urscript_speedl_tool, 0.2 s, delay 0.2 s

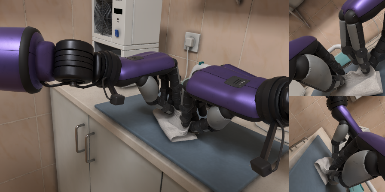R 153 298 584, -7 80 60, -65 -49 58, 0, tips 27 70 218, 37 94 221, 7 88 220, -22 88 213, -48 92 191. L 105 291 681, 47 81 36, -64 59 -49, 0, tips 27 -68 218, 38 -92 221, 7 -92 220, -22 -89 213, -48 -92 192. Camera 1204, 3 37 93, 100 -7 0

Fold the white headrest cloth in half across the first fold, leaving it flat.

speedl(in_tool([0.016, -0.004, 0.004, -0.01, -0.01, 0.09]), a=5) # right
rq_move(255) # right
set_thumb([0.000, 0.000, 0.000]) # right
set_index([0.000, 0.000, 0.000]) # right
set_middle([0.000, 0.000, 0.000]) # right
set_ring([0.000, 0.000, 0.000]) # right
set_little([0.000, 0.000, 0.000]) # right
speedl(in_tool([-0.004, 0.041, 0.001, -0.26, 0.03, 0.02]), a=5) # left
rq_move(255) # left
set_thumb([0.000, 0.000, 0.000]) # left
set_index([0.000, 0.000, 0.000]) # left
set_middle([0.000, 0.000, 0.000]) # left
set_ring([0.000, 0.000, 0.000]) # left
set_little([0.000, 0.000, 0.000]) # left
